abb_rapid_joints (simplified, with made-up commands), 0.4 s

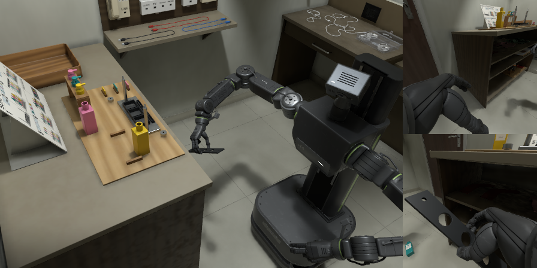R joints 62 89 -70 108 119 -41 5, 463 -319 641, -10 57 -82, 98 18 0, 37, tips 13 12 105, 19 61 105, 5 61 105, -9 36 47, -18 35 43. L joints 129 91 -129 117 119 -48 10, 432 281 692, -17 -57 -81, -96 28 0, 78, tips 13 6 104, 20 -84 105, 5 -85 105, -8 -34 55, -18 -32 50. Torso joints 369. Base. Camera 1073 581 1698, -41 -63 -66, -86 52 4
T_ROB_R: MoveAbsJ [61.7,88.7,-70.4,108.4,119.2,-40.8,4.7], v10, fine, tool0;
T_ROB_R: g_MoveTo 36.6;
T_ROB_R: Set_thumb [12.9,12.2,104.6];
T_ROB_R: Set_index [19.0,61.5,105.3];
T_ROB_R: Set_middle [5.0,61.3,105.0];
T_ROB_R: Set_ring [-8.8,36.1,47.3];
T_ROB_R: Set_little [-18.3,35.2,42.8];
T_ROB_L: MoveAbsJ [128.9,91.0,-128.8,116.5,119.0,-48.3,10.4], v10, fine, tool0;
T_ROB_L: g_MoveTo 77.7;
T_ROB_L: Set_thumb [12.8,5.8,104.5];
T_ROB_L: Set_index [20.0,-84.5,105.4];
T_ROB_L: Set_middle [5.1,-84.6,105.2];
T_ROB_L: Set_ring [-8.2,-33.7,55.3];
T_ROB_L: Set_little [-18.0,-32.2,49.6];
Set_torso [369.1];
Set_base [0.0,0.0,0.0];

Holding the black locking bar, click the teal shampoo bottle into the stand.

T_ROB_R: MoveAbsJ [61.8,88.7,-70.0,108.4,119.0,-41.3,5.1], v150, fine, tool0;
T_ROB_R: g_MoveTo 21.7;
T_ROB_R: Set_thumb [14.4,36.4,99.4];
T_ROB_R: Set_index [18.1,50.3,102.6];
T_ROB_R: Set_middle [5.2,50.4,101.9];
T_ROB_R: Set_ring [-9.0,36.4,47.2];
T_ROB_R: Set_little [-18.0,35.2,42.8];
T_ROB_L: MoveAbsJ [129.3,91.1,-128.8,116.5,119.0,-48.7,10.5], v150, fine, tool0;
T_ROB_L: g_MoveTo 78.1;
T_ROB_L: Set_thumb [13.0,6.4,104.1];
T_ROB_L: Set_index [19.5,-85.0,105.6];
T_ROB_L: Set_middle [4.9,-84.9,105.2];
T_ROB_L: Set_ring [-8.2,-33.6,55.3];
T_ROB_L: Set_little [-17.5,-31.7,49.0];
Set_torso [326.7];
Set_base [0.1,-0.2,0.0];
